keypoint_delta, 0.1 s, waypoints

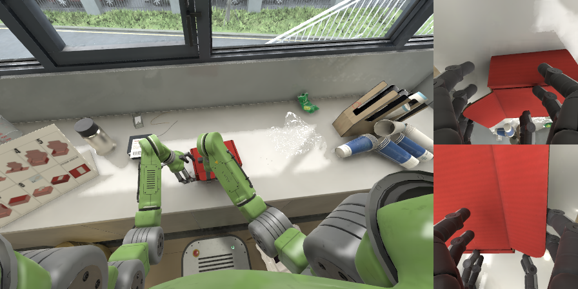R -24 712 343, -1 99 13, 13 13 -98, 89, tips 18 -56 147, 18 49 147, -18 54 147, -18 -57 146. L -126 734 347, 43 90 7, -12 -2 99, 86, tips 19 51 147, 18 -51 147, -18 -51 147, -18 49 146. Base. Head -7 56. Camera 812, 0 83 56, 100 0 0

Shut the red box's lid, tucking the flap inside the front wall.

R499498511497496522502503478t500489500i500517500m500506502r500489500 L501506499499504489498498498i500500500m500500500r500486501 B500500500 E497500
